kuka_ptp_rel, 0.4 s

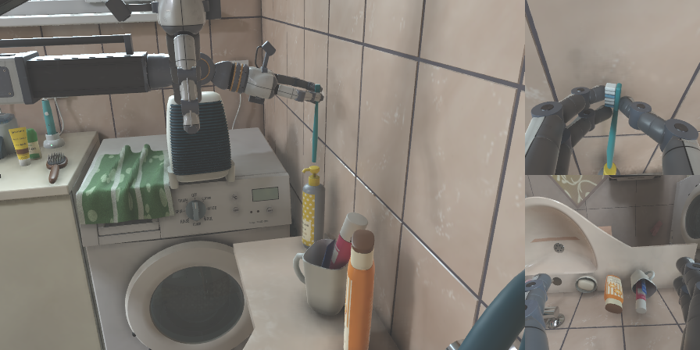R joints 5 114 219 0 -114 -95, 633 -221 436, 0 0 -100, 0 100 0, 126, tips 0 -75 146, 12 74 147, -12 74 147. L joints -3 90 192 9 -15 80, 898 121 361, 96 -8 -26, -9 -100 -1, 7, tips 0 14 145, 12 -12 146, -12 -7 146. Torso joints 700. Camera 627 -793 567, 16 91 -38, 98 -18 -3

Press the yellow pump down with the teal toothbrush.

L: PTP_REL {A1 -0.14, A2 -1.64, A3 1.3, A4 0.40, A5 1.62, A6 -0.41}
L: GRIP(0.0)
